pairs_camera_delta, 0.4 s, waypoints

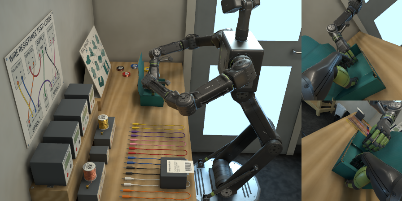R 31 -79 2098, -1 87 49, -8 49 -87, 50, tips 15 15 124, 21 80 126, 4 80 125, -13 80 122, -28 82 109. L 18 -51 1957, 3 67 75, -9 74 -66, 42, tips 15 -20 124, 21 -77 126, 4 -77 125, -13 -78 121, -27 -80 109. Base. Camera 1051, 0 -85 -53

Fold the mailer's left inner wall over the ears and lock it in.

R: position x=+3 y=+11 z=+13 rotation rx=+2.4 ry=+0.5 rz=-0.5 grip=-4 thumb thumb_x=+0 thumb_y=+1 thumb_z=+1 index index_x=+1 index_y=-6 index_z=+0 middle middle_x=-1 middle_y=-1 middle_z=+2 ring ring_x=+0 ring_y=+0 ring_z=+0 little little_x=+0 little_y=+0 little_z=+0 | L: position x=-1 y=+4 z=+0 rotation rx=+0.2 ry=+0.0 rz=-0.2 grip=+10 thumb thumb_x=+1 thumb_y=+11 thumb_z=+0 middle middle_x=+0 middle_y=-1 middle_z=+0 ring ring_x=+0 ring_y=+0 ring_z=+0 little little_x=+0 little_y=+0 little_z=+0 | base forward=+0 left=+0 turn_left=+0.0
